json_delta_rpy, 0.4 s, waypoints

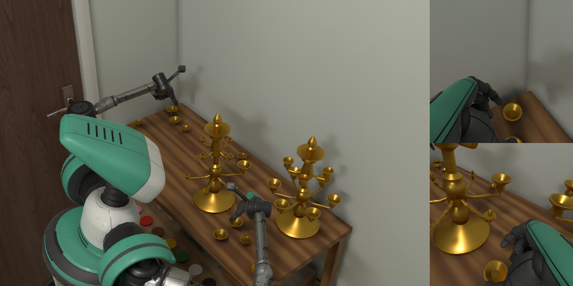R 497 31 78, -28 42 -87, 80 59 3, 38, tips 15 10 124, 15 83 126, 6 43 74, -10 40 66, -22 38 59. L 534 698 114, 46 8 -89, 14 -99 -2, 38, tips 15 -10 124, 15 -83 125, 6 -44 74, -10 -40 66, -21 -39 60. Base. Camera -166 -1066 1336, 36 71 -61, 90 -44 4

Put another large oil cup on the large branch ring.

{"right": {"position": {"x": 0.3, "y": -0.6, "z": -0.9}, "thumb": {"thumb_x": 0.0, "thumb_y": 0.1, "thumb_z": 0.0}, "index": {"index_x": 0.0, "index_y": -0.5, "index_z": 0.0}, "middle": {"middle_x": 0.0, "middle_y": 0.0, "middle_z": -0.3}, "little": {"little_x": 0.3, "little_y": 0.0, "little_z": 0.1}}, "left": {"position": {"x": 22.6, "y": 55.8, "z": -39.4}, "rotation": {"roll": 0.0, "pitch": -2.8, "yaw": 21.1}, "thumb": {"thumb_x": 0.0, "thumb_y": 0.3, "thumb_z": 0.0}, "index": {"index_x": 0.0, "index_y": -0.2, "index_z": 0.0}, "middle": {"middle_x": 0.0, "middle_y": 0.0, "middle_z": 0.1}, "ring": {"ring_x": 0.0, "ring_y": 0.0, "ring_z": -0.7}, "little": {"little_x": 0.3, "little_y": 0.0, "little_z": 0.1}}, "base": {"forward": 0.0, "left": -0.1, "turn_left": 0.0}}
